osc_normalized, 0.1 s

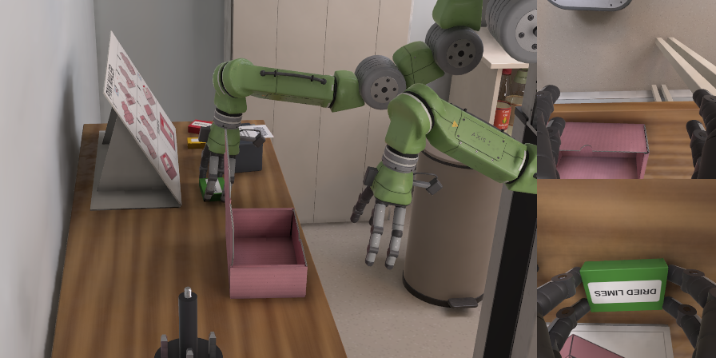R 573 -181 19, 18 2 -98, -11 99 0, 76, tips 18 -48 147, 18 44 147, -18 45 147, -18 -46 147. L 295 186 98, 21 0 -98, -1 100 0, 126, tips 18 74 147, 18 -74 147, -18 -74 147, -18 74 147. Base. Camera 612 1482 866, -9 -89 -45, -100 8 3

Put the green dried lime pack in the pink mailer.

[-0.001, 0.001, 0.004, 0.000, 0.000, 0.000, 0.03, 0.000, 0.000, 0.000, 0.000, 0.000, 0.000, 0.000, 0.000, 0.000, 0.000, 0.000, 0.000, 0.000, 0.000, 0.000, 0.000, 0.000, 0.000, -1.00, 0.000, 0.000, 0.000, 0.000, 0.000, 0.000, 0.000, 0.000, 0.000, 0.000, 0.000, 0.000, 0.000, 0.000, 0.000]
